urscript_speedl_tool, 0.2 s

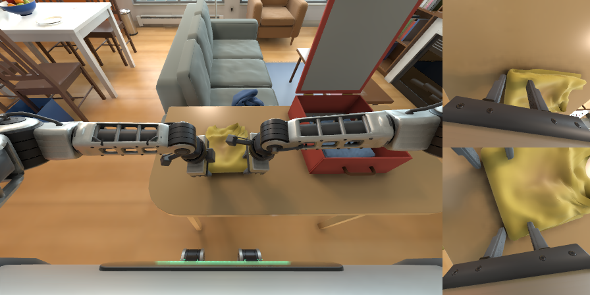R 88 481 275, -16 97 20, 0 -20 98, 46. L -45 481 266, 20 96 20, 0 -20 98, 44. Base. Head 0 54. Camera 515, 0 81 58, 100 0 0

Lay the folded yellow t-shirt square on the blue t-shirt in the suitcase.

speedl(in_tool([-0.007, 0.000, 0.042, -0.04, -0.01, -0.01]), a=5) # right
rq_move(148) # right
speedl(in_tool([0.007, -0.002, 0.043, 0.00, 0.00, 0.00]), a=5) # left
rq_move(152) # left
set_base([0.000, 0.000, 0.00])
set_head([0.00, 0.00])
